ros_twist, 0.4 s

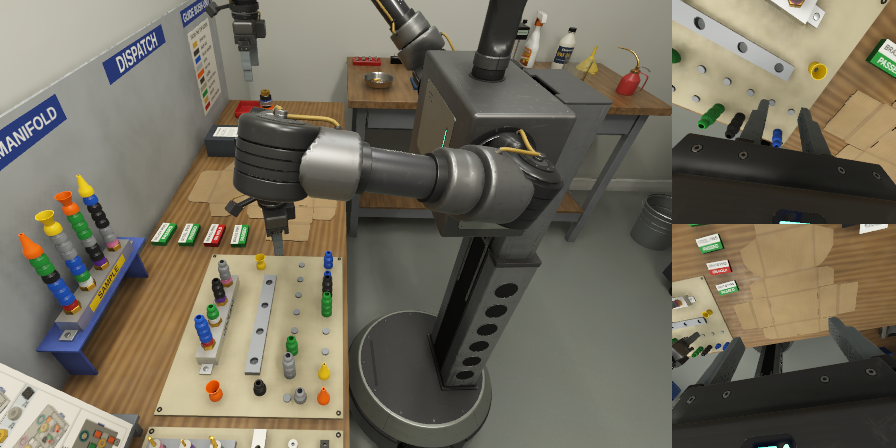R 556 -288 395, 0 0 -100, 0 -100 0, 110. L 480 95 122, 0 0 -100, 22 -98 0, 39. Base. Camera 379 735 726, -4 -76 -65, -100 4 2

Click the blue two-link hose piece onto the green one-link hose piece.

right_twist: {linear: {x: 0.000, y: 0.000, z: 0.000}, angular: {x: 0.00, y: 0.00, z: 0.00}}
right_gripper: {position: 0.110}
left_twist: {linear: {x: -0.192, y: -0.063, z: -0.043}, angular: {x: -0.01, y: 0.00, z: 0.33}}
left_gripper: {position: 0.039}
cmd_vel: {linear: {x: 0.000, y: 0.000}, angular: {z: 0.000}}
